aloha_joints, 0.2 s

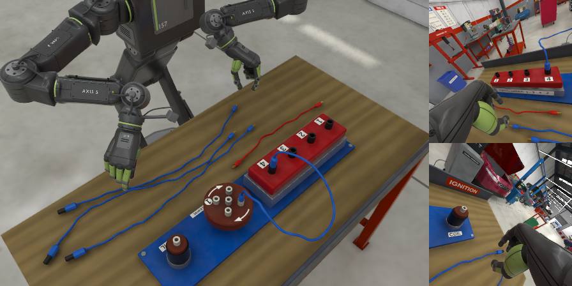R joints 75 74 -81 119 36 -97 91, 456 -440 184, 4 -22 -97, 63 -75 20, 19, tips 15 23 124, 15 70 125, 6 44 74, -10 41 66, -21 39 59. L joints 90 17 -91 124 52 -115 138, 420 30 216, 22 -12 -97, -80 -59 -11, 15, tips 15 -25 124, 15 -69 126, 6 -43 74, -10 -40 66, -21 -39 59. Torso joints 438. Base. Camera 1037 -662 1004, -49 44 -76, 67 75 0
[1.567, 0.293, -1.586, 2.159, 0.899, -2.015, 2.411, 0.16, 0.015, -0.025, 0.124, 0.015, -0.069, 0.126, 0.006, -0.043, 0.074, -0.010, -0.040, 0.066, -0.021, -0.039, 0.059, 1.312, 1.286, -1.416, 2.069, 0.621, -1.687, 1.595, 0.20, 0.015, 0.023, 0.124, 0.015, 0.070, 0.125, 0.006, 0.044, 0.074, -0.010, 0.041, 0.066, -0.021, 0.039, 0.059, 0.438, 0.000, 0.000, 0.000]

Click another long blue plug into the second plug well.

[1.645, 0.245, -1.737, 2.169, 1.058, -1.976, 2.456, 0.16, 0.015, -0.025, 0.124, 0.015, -0.068, 0.126, 0.006, -0.043, 0.074, -0.010, -0.040, 0.066, -0.021, -0.039, 0.059, 1.263, 1.399, -1.478, 2.105, 0.555, -1.599, 1.459, 0.19, 0.015, 0.023, 0.124, 0.015, 0.070, 0.125, 0.006, 0.044, 0.074, -0.010, 0.041, 0.066, -0.022, 0.039, 0.059, 0.441, 0.000, 0.000, 0.000]
